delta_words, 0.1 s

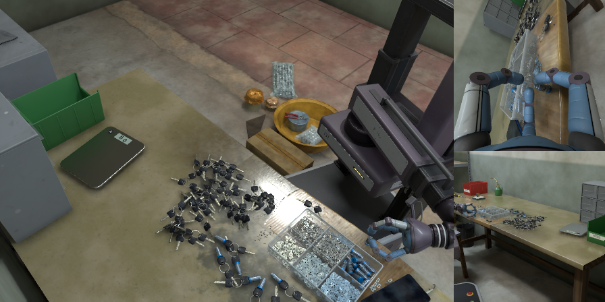R 408 866 517, -97 22 12, 21 97 -8, 21, tips 0 -19 132, 17 9 132, -16 9 132. Camera 905, 3 73 68, 100 -4 0

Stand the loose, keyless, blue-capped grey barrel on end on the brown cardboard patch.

R left 1 up 29 tipaway 0 open 1t500500500i500499500m500499500
